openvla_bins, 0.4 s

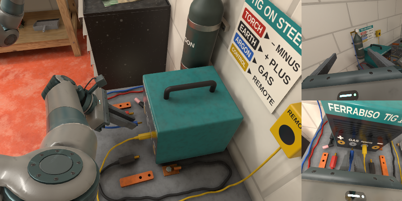R -67 75 721, 64 38 67, 20 76 -62, 16. L -195 -429 696, 95 28 -9, -29 80 -53, 128. Camera 670, 1 -64 -77

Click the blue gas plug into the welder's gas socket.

145 125 131 128 129 127 1 128 128 128 128 128 128 255
